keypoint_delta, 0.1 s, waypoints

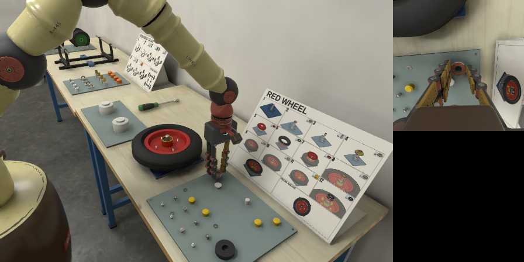R 85 574 712, 1 100 0, 85 -1 52, 33. Base. Camera 612, 1 52 86, 100 -3 0

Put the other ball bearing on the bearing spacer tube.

R471451520505499503492500495 B500500500
